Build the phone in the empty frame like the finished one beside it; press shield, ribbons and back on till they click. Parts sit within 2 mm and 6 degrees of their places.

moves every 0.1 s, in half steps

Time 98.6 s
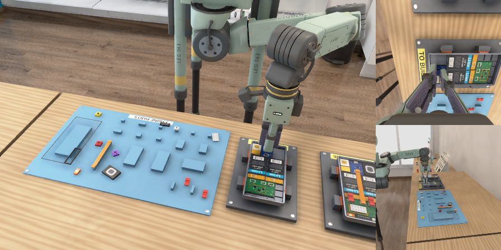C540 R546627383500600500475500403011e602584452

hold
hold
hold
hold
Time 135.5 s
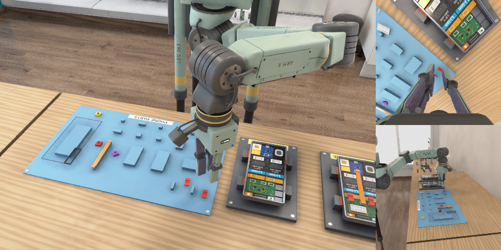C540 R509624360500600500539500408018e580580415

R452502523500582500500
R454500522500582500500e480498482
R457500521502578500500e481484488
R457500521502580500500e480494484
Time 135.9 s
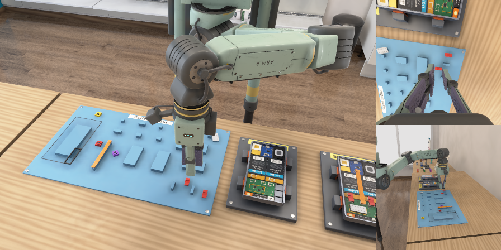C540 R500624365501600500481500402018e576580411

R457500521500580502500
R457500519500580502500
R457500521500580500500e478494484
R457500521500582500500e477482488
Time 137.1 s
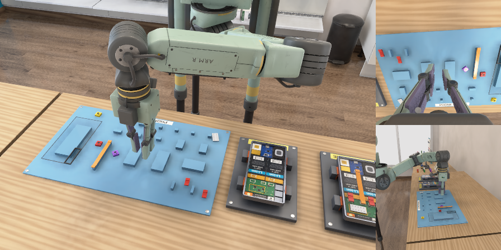C540 R472624378500600500408500538018e559581398

R448500525500582500500e458486484
R444500526500580500500e454486483
R443502528500576500500e448500478
R445508528500568500500
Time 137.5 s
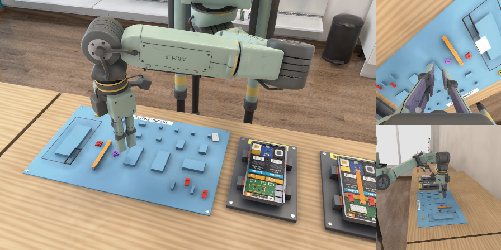C540 R460625384500600500443500582018e549580394

R456522522500546500500
R468534515500522500500
R483532508500508502500
R495520503
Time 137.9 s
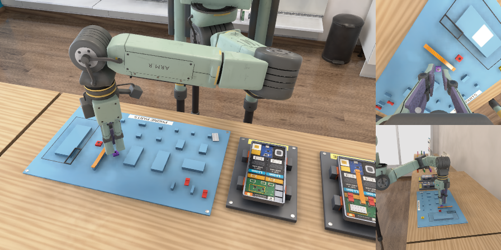C540 R454630387500600500457500590018e543584390

R500510500
R502506500
hold
hold
hold
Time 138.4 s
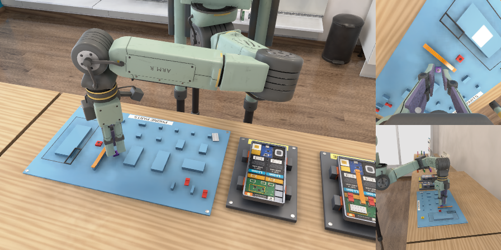C540 R454632387500600500457500590018e544585390

R500508500
R500516500500502500500
R500520500
R500516500
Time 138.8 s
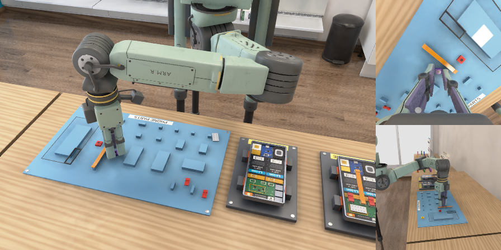C540 R454634387500600500458500591018e544586390

R500510500
R500506500
hold
hold
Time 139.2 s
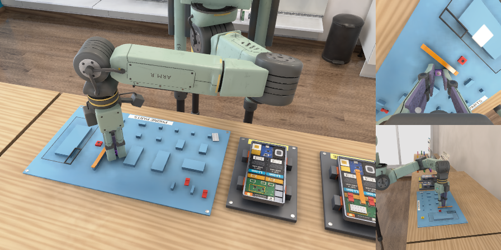C540 R454636387500600500458500591018e544587390

R500498500500500500495
hold
R500500500
hold
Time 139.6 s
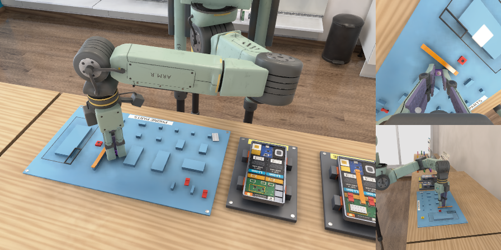C540 R454636387500600500458500591015e544587390

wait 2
R500494500
R502484500
R506460499
R517444494
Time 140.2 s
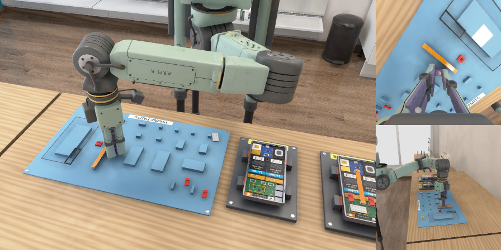C540 R455632387500600500458500591015e544585390

R554450483500490500500
R592470470500480500500
R616486461500472500500
R620496460502470498500
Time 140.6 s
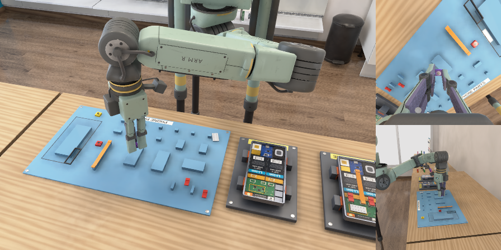C540 R471624381499600500447500585015e558584397

R620500460502466498500
R618500461500464500500e586484568
R620500460500460500500e582466579
R621500462500460498500
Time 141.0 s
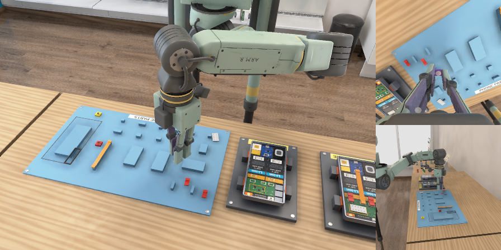C540 R497624373499600500426499568015e577582411

R620500460500460498500
R620502460500460500500
R622500460500462500500
R619500463500466498500
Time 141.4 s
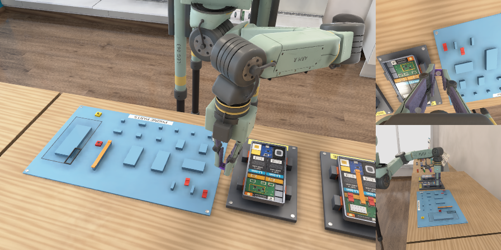C540 R522624365499600500410499544015e589584424

R613500462500470498500
R603502466500476498500
R584506472500482498500
R563512479500490498500e512502520
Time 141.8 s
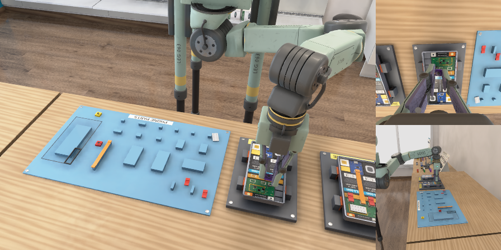C540 R544625359499600500404499527015e594585431

R532516489
R511514496
R500510498498500498500
R498508498
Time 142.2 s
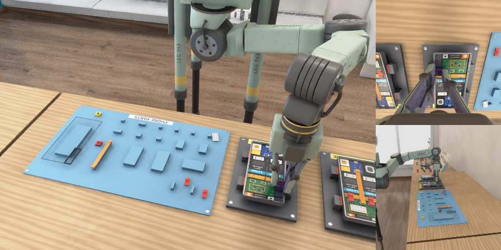C540 R548628357500600500403500525015e595586432

hold
hold
hold
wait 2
R500500502
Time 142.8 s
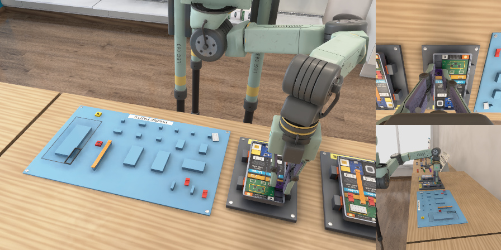C540 R548628357500600499403500525015e595586432

hold
hold
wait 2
R502500500500500500505
hold
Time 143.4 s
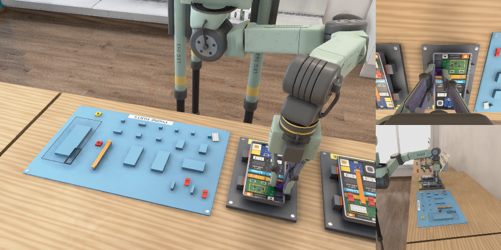C540 R548628357500600499403500525016e595586432

R500500500
hold
hold
hold
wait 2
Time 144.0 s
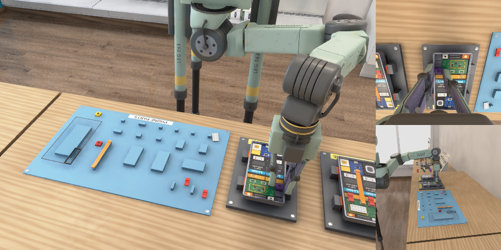C540 R548628357500600499403500525020e595586432

R497490503
R489480506500500500503
R466480522
R440486537
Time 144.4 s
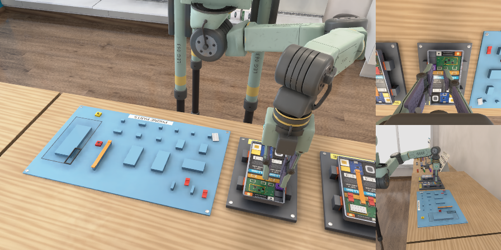C540 R543625360500600499403500525023e594585432

R415492551500502500500
R400496560
R391500566502502502500
R392502568502502502500
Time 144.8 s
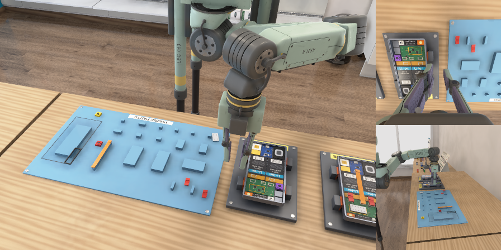C540 R522624373500600499404500527023e592582429

R390500568502504502500e468474466
R390500568
R389500566500504500500
R391500566
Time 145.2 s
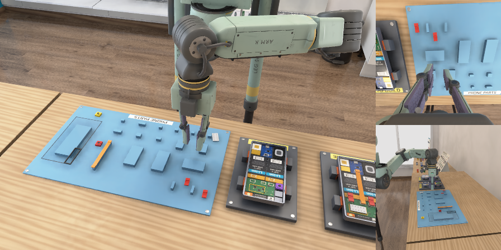C540 R499624387501600499404501529023e584576421

R389500566500504502500
R391500566e426486438
R388500569502504502500e414494430
R391500566e404496432
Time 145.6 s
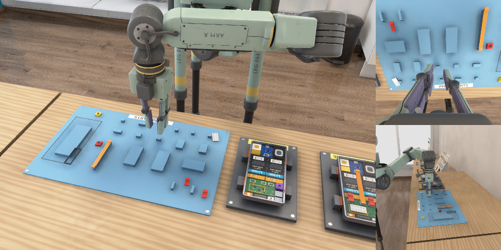C540 R476624400501600500405501531023e568572408

R389498566502504502500e393508431
R391498566e385502440
R391500566500502502500e378510446
R393500566500502502500e372506457
